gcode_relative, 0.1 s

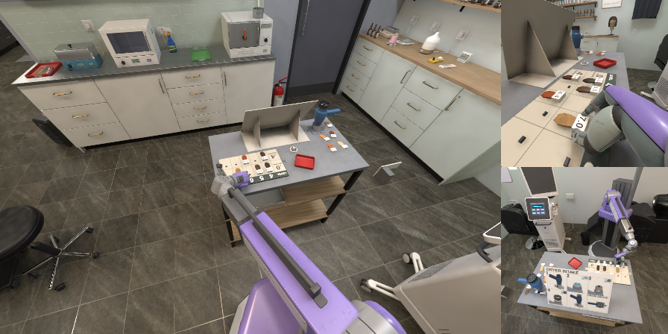R 576 458 25, 51 37 -78, 59 -80 1, 7, tips 18 27 121, 16 67 123, 7 32 70, -8 29 65, -17 31 57. Base. Head 20 50. Camera 26 198 818, 60 22 -77, 34 -94 0

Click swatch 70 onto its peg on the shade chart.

G91 G1 X0.2 Y0.1 Z-0.9 A0.0 B0.0 C0.0 S0.0
